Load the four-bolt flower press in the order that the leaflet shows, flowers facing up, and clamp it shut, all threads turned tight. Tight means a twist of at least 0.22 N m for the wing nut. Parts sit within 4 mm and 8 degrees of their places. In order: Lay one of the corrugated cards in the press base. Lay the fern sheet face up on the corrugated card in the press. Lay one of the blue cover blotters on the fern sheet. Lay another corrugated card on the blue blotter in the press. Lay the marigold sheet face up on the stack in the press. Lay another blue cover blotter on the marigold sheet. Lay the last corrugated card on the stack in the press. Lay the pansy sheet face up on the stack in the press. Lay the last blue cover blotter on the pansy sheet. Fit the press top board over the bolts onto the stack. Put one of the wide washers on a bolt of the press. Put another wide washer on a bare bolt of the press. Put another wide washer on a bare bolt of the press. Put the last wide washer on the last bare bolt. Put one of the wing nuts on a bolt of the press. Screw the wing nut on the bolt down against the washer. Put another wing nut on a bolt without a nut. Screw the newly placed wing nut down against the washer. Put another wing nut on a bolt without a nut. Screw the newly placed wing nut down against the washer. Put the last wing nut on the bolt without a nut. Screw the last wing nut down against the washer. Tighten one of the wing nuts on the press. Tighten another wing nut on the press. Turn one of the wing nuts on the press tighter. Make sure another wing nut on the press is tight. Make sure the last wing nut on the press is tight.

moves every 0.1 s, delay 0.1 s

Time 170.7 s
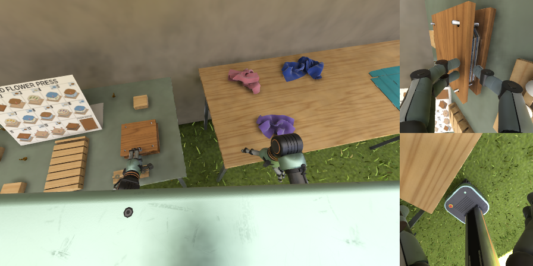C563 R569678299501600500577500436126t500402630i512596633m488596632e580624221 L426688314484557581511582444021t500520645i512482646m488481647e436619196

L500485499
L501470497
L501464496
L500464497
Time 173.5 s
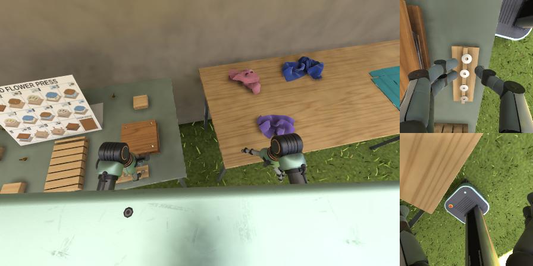C563 R569679299501600500577500436126t500402630i512596633m488596632e580624220 L430685295500600500521500402027t500523645i512479646m488479647e428626215

hold
L501514499
L503527499
L503526498
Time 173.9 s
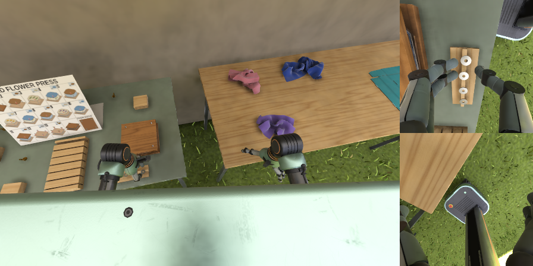C563 R569678299501600500577500436126t500402630i512596633m488596632e580624220 L430690295500600500521500402027t500523645i512479646m488479647e429626215

L501519499
L500510499500500500500
hold
hold
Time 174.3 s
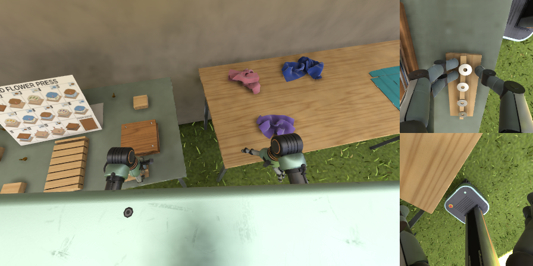C563 R569679299501600500577500436126t500402630i512596633m488596632e580624221 L431696295500600500521501402026t500523645i512479646m488479646e431627216

Lt500496500i500503500m500504500
Lt500489500i500511500m500511500
Lt500497499i500502500m500502500
Lt500494497i500502499m500502499
Lt500492496i500503498m500503498
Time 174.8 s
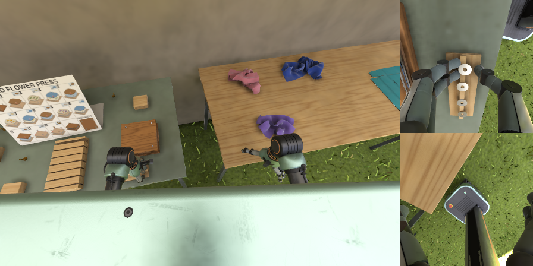C563 R569679299501600500577500436126t500402630i512596633m488596632e580624221 L431696295500600501521501402022t500521647i512483647m488483647e431626216

hold
hold
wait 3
L500490500
L500477505
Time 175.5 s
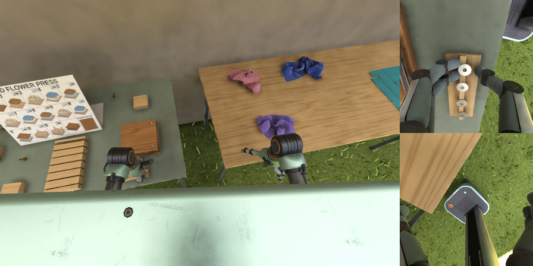C563 R569679299501600500577500436126t500402630i512596633m488596632e580624221 L431696294500600500521500402022t500521645i512482646m488482646e431626216

L503467521500499500500t500491497i500505499m500506499
L506463537
L508463545500499500500
L507469547499498500500t500495499i500505499m500503499
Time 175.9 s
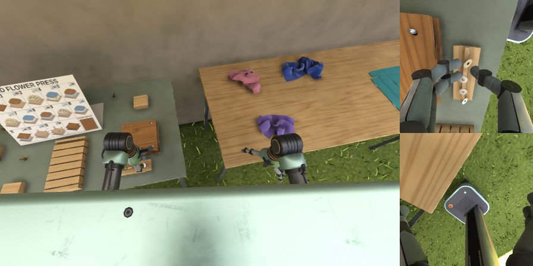C563 R569678299501600500577500436126t500402630i512596633m488596632e580624221 L432684303500600500522500402013t500515644i512484646m488486645e433628224

L507493542499498500500m500503499
L505515534500498500500t500501503i500502502m500501502
L503515516t500501503i500501502
Lt500500502i500501501m500501501
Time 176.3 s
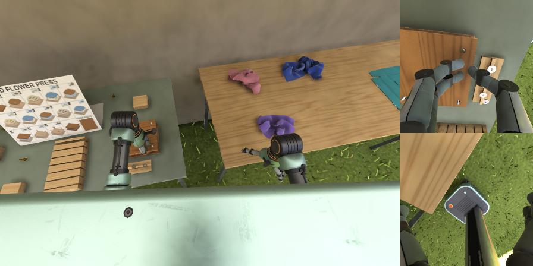C563 R569679299501600500577500436126t500402630i512596633m488596632e580624220 L435681322500600499525499403006t500512644i512488646m488489646e437629242

L500499499t500498499i500502499
Lt500499500i500501500m500501500
Lt500497499i500503499m500503499
Lt500495498i500504498m500505498
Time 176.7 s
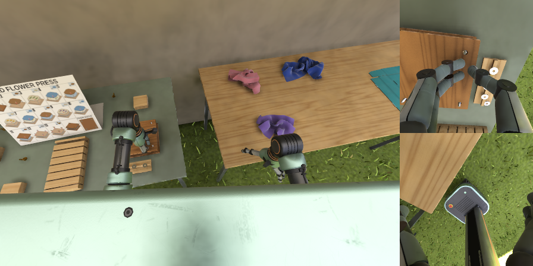C563 R569678299501600500577500436126t500402630i512596633m488596632e580624220 L435681323500600500525500403004t500511645i512490646m488490646e438629244

L498496486500501500500t500497499i500502499m500502499
L494491466500503500500t500505500i500495500m500495500
L492499454500504500500t500513502i500488502m500488502
L492515452500504500500t500514502i500487502m500487502
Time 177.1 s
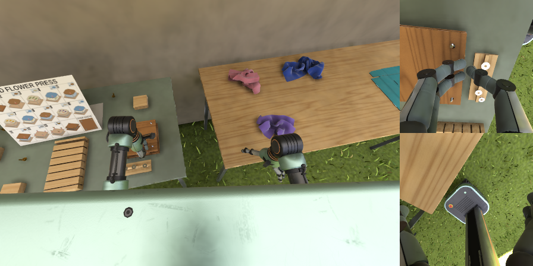C563 R569679299500600500577500436126t500402630i512596633m488596632e580624220 L434680316500600500523500403000t500508644i512491645m488492645e436630237

L494519467500503500500i500491501m500491501
L497510486
hold
hold
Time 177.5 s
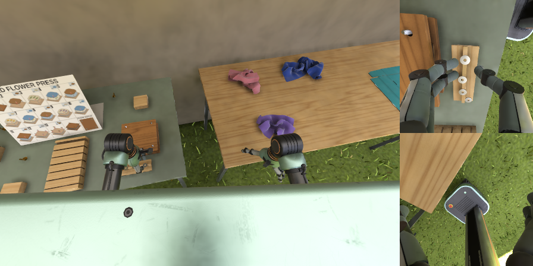C563 R569678299501600500577500436126t500402630i512596633m488596632e580624221 L432685303500600500518500402026t500522646i512479647m488479647e432628224

L500502500
L500513499
L500525499501500500500
L500526500
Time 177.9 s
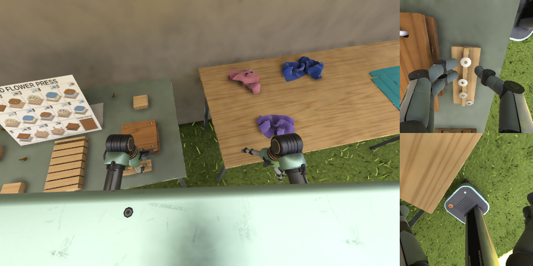C563 R569678299501600500577500436126t500402630i512596633m488596632e580624221 L432690303500600500518500402026t500522646i512479647m488479647e433628224

L500519499
L501510500
hold
L500502499m500499500
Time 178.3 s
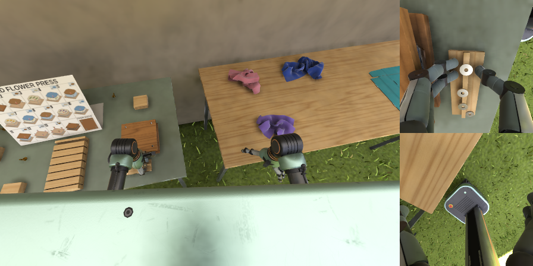C563 R569679299501600500577500436126t500402630i512596633m488596632e580624221 L432696303500600500518500402026t500523645i512479647m488479647e434629224

hold
Lt500496500i500504500m500504500
Lt500489500i500511500m500511500
Lt500497499i500502499m500502499
Lt500493497i500505498m500505498
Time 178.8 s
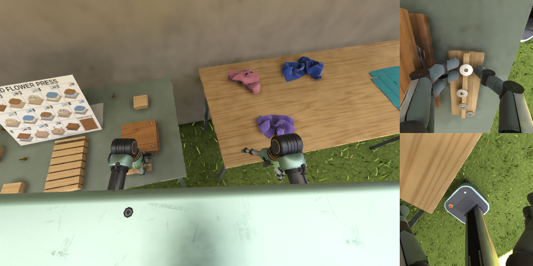C563 R569679299500600500577500436126t500402630i512596633m488596632e580624221 L432696303500600500518500402021t500520646i512482647m488482647e433629224

Lt500491497i500506498m500506498
hold
hold
hold
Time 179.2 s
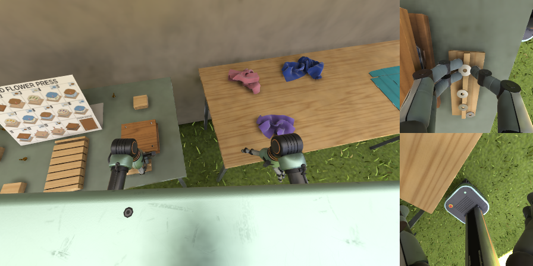C563 R569679299500600500577500436126t500402630i512596633m488596632e580624221 L432696303500600500518500402012t500515644i512486646m488486646e434629224

hold
L500490499
L500476499
L500459502
L501449506500499500500
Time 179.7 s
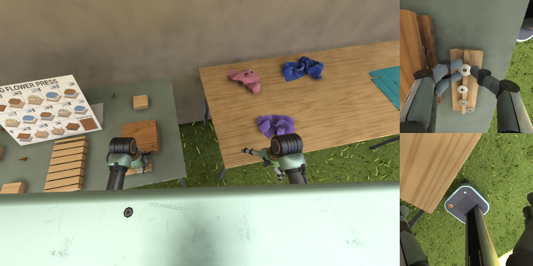C563 R569678299501600500577500436126t500402630i512596633m488596632e580624220 L432693303500600500518500402011t500515645i512486646m488486646e433628223

L504457520
L506477533499499500500
L507503543499498500500
L507523542
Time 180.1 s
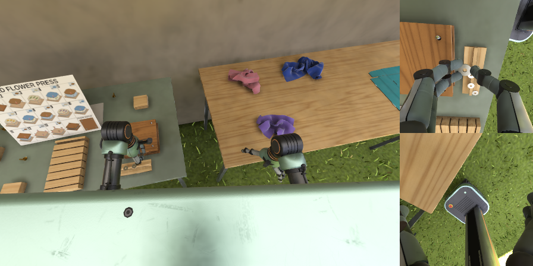C563 R569678299501600500577500436126t500402630i512596633m488596632e580624221 L433676310500600501520501402011t500515645i512486646m488486646e434630234

L505519527
hold
L500500498
hold
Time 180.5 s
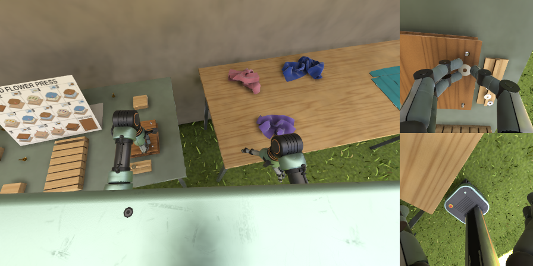C563 R569679299501600500577500436126t500402630i512596633m488596632e580624220 L435682323500600499521499402011t500515645i512486646m488486646e438629244

L501500499
L506500501
L512501502
L513502501
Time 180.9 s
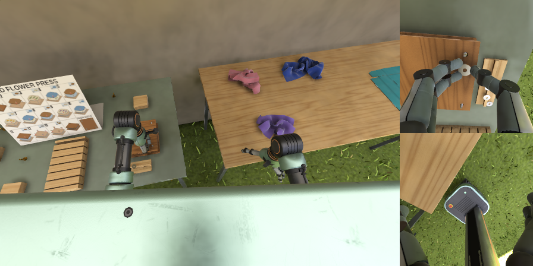C563 R569678299501600500577500436126t500402630i512596633m488596632e580624221 L436682323500600500521500402011t500515645i512486646m488486646e439629244

L512502500
L507503499
L502504499
hold
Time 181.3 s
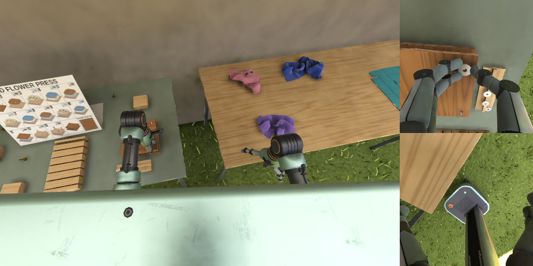C563 R569679299500600500577500436126t500402630i512596633m488596632e580624220 L441683324500600500521500402011t500515645i512486646m488486646e444629245

hold
hold
Lt500497499i500503499m500503499
Lt500501500i500501500m500501500
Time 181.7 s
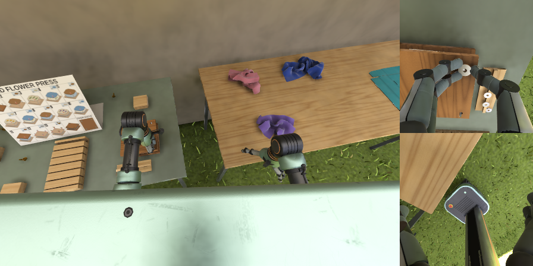C563 R569679299501600500577500436126t500402630i512596633m488596632e580624220 L441684324500600500521500402011t500515645i512486646m488486646e444629245

Lt500502500i500498500m500498500
Lt500502500i500497500m500497500
Lt500503500i500495500m500496500
Lt500505500i500495500m500495500
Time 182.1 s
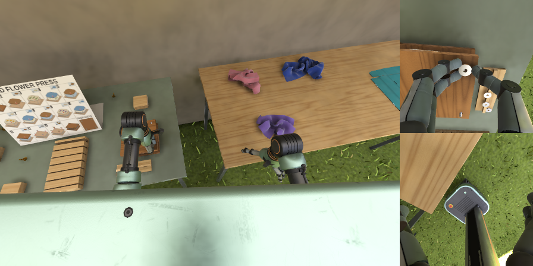C563 R569679299501600500577500436126t500402630i512596633m488596632e580624220 L441684324500600500521500402016t500517645i512484646m488484646e444629245

Li500496500
Li500497500m500497500
hold
hold
L500491499m500499500
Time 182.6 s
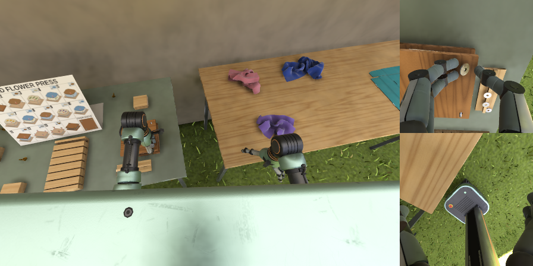C563 R569679299501600500577500436126t500402630i512596633m488596632e580624220 L441684324500600500521500402025t500522645i512479646m488479646e444629244

L500474499
L500471499t500501500
L500485499
hold
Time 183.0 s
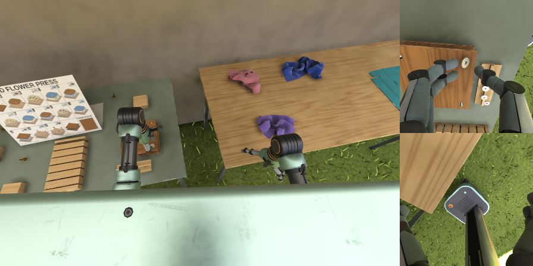C563 R569679299501600500577500436126t500402630i512596633m488596632e580624220 L441676324500600500521500402026t500522645i512479646m488479646e445629245

hold
L497504495
L495508490
L495509489
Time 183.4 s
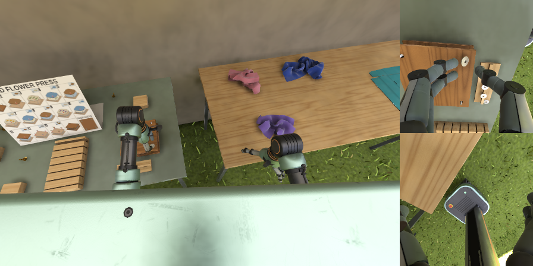C563 R569679299501600500577500436126t500402630i512596633m488596632e580624220 L441676323500600500521500402027t500523645i512479646m488479646e444629244

L495508491
L497507495
L499505498
L500503500
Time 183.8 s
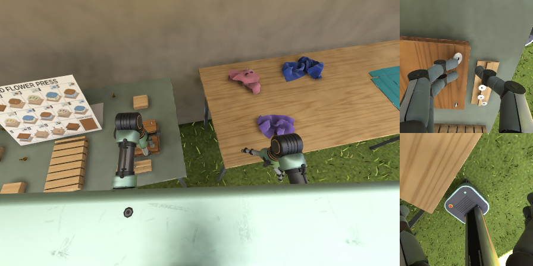C563 R569678299501600500577500436126t500402630i512596633m488596632e580624220 L439680320500600500521500402027t500523645i512479646m488479646e442630241

L500502501
L500501502
L499501501
L499500501
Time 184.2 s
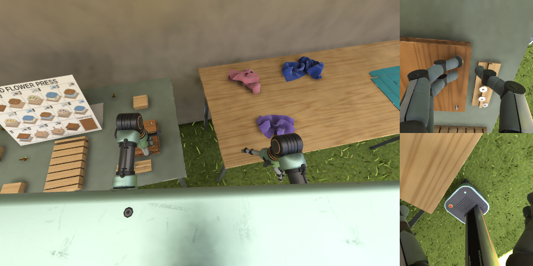C563 R569679299501600500577500436126t500402630i512596633m488596632e580624220 L439681320500600500521500402027t500523645i512479646m488479646e442630241

hold
L500499499
hold
hold
hold
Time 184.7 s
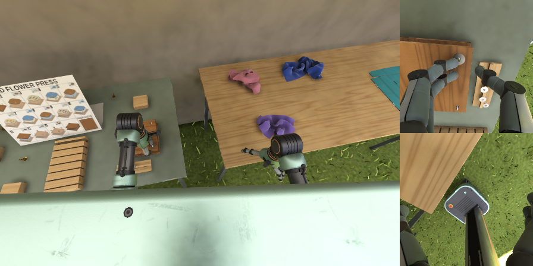C563 R569679299501600500577500436126t500402630i512596633m488596632e580624220 L439682321500600500521500402027t500523645i512479646m488479646e442630242

hold
L500499498
hold
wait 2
L486486487
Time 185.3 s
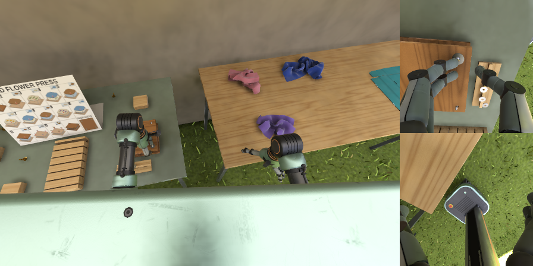C563 R569679299501600500577500436126t500402630i512596633m488596632e580624220 L439681321500600500521500402027t500523645i512479646m488479646e442630241

L472477474501501499500
L465486466501502499500
L465504466
L467521469499501500500
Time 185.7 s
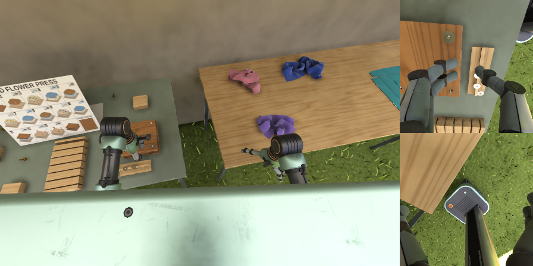C563 R569679299500600500577500436126t500402630i512596633m488596632e580624220 L429676312500600501520501402027t500523645i512479646m488479646e428629232

L474530475
L485521485500501500500
hold
L500500499
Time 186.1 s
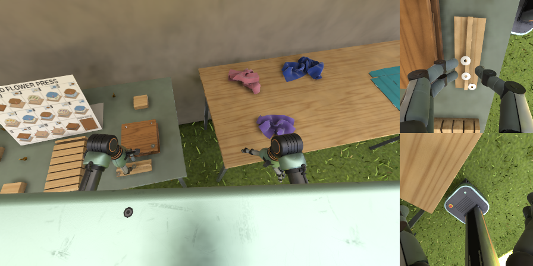C563 R569678299501600500577500436126t500402630i512596633m488596632e580624221 L419685301501600500518500402027t500523645i512479646m488479646e415624222

hold
L500502499
L501513500
L501525500
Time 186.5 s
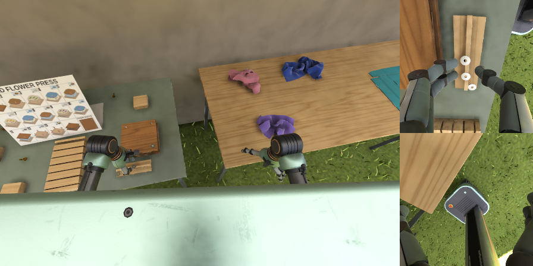C563 R569679299501600500577500436126t500402630i512596633m488596632e580624220 L418686301501600500518500402027t500523645i512479646m488479646e414624222

L500525499500499501500
L500519499
L500510499500500500500
hold
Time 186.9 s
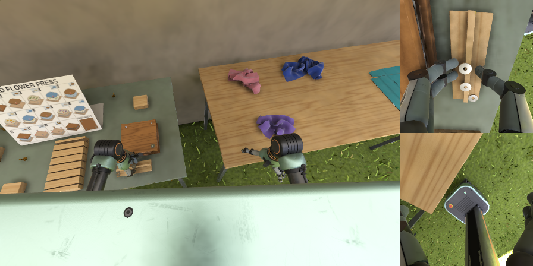C563 R569678299501600500577500436126t500402630i512596633m488596632e580624220 L418696301500600500519500402027t500523645i512479646m488479646e419625223

hold
Lt500497500i500502500m500502500
Lt500494498i500505499m500505499
Lt500492498i500506499m500506499
Lt500493498i500505499m500506499
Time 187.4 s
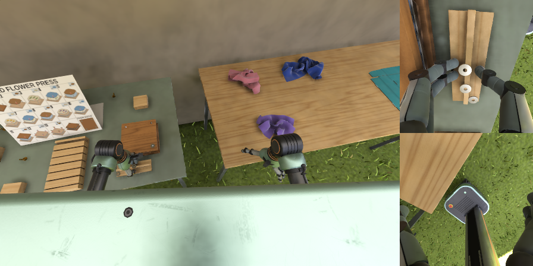C563 R569679299501600500577500436126t500402630i512596633m488596632e580624221 L418696302500600500519500402026t500522645i512480646m488479646e418625223

Lt500495499i500504499m500505499
Li500504499m500504499
Lt500496499
Li500503500m500503500
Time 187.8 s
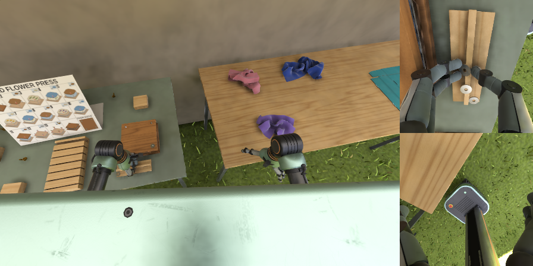C563 R569679299501600500577500436126t500402630i512596633m488596632e580624220 L418697302500600501518501402014t500516643i512485645m488485645e419625223

L500498500t500497500
L500490500i500502500m500502500
L500478500t500496500i500502500m500503500
L500463500i500503500m500503500
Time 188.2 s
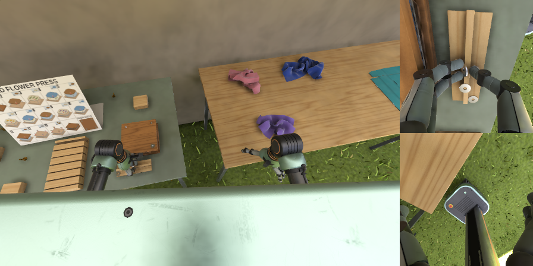C563 R569678299501600500577500436126t500402630i512596633m488596632e580624220 L419695301500600500519500402008t500513643i512488645m488488645e418625223

L501453504500499500500t500497500i500503500m500503500
L504460518t500500503i500501502m500501502
L504480518500499500500t500502501i500498501m500498501
L503495508t500503502i500498502m500498502
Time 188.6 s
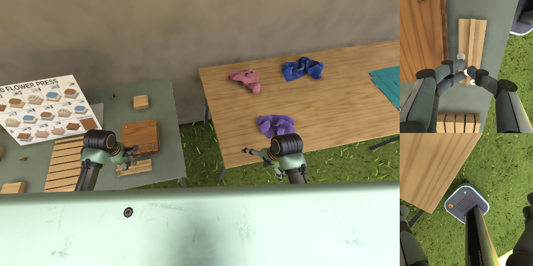C563 R569678299501600500577500436126t500402630i512596633m488596632e580624221 L419678305500600501519501402002t500510644i512490645m488490645e414624226

Lt500499500i500501500m500501500
Lt500500501i500500501m500500501
Lt500499500i500501500m500501500
L491505492t500502500i500498500m500498500
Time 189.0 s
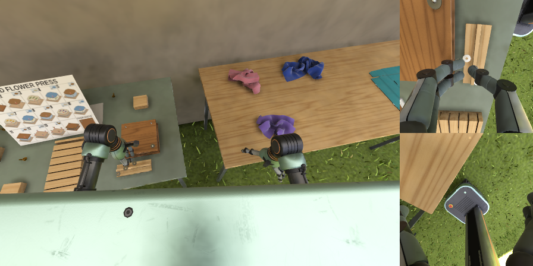C563 R569678299501600500577500436126t500402630i512596633m488596632e580624220 L420677307500600500520500402004t500511645i512489646m488490646e415625228

L480514485500501500500t500507500i500494500m500494500
L475519480t500511500i500490500m500490500
L474518479500501500500i500491500m500491500
L482511485
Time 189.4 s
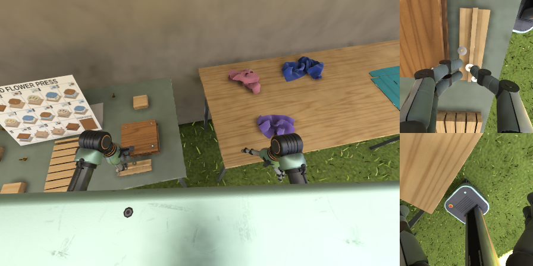C563 R569679299500600500577500436126t500402630i512596633m488596632e580624220 L413682302500600500519500402015t500517645i512485647m488485647e407621223

L494504494m500497500
hold
L501499500
L500500500
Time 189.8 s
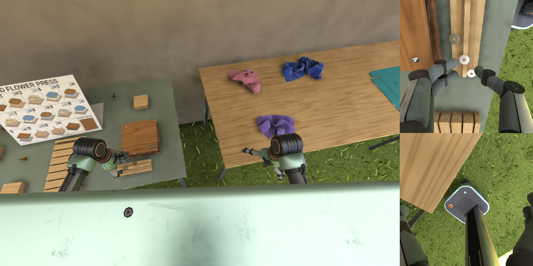C563 R569678299501600500577500436126t500402630i512596633m488596632e580624221 L409686298500600500519500402026t500522645i512479647m488479647e402618220

L501511500
L501524501
L502526501
L501520500
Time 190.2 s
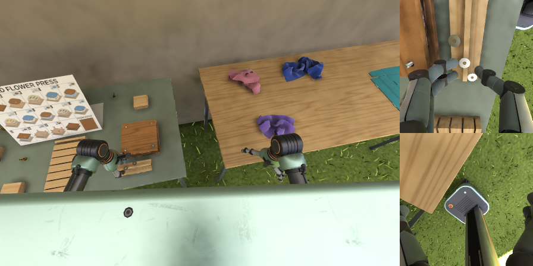C563 R569678299501600500577500436126t500402630i512596633m488596632e580624221 L409689299500600500519500402026t500522645i512479647m488479647e406620221

L501512499
hold
hold
hold
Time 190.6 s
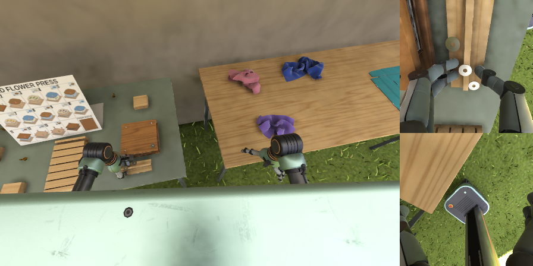C563 R569679299501600500577500436126t500402630i512596633m488596632e580624221 L409696299500600500519500402026t500522645i512479646m488479646e408621221

Lt500499500i500502500m500502500
Lt500490500i500510500m500510500
Lt500498500i500501500m500501500
Lt500494499i500504499m500504499
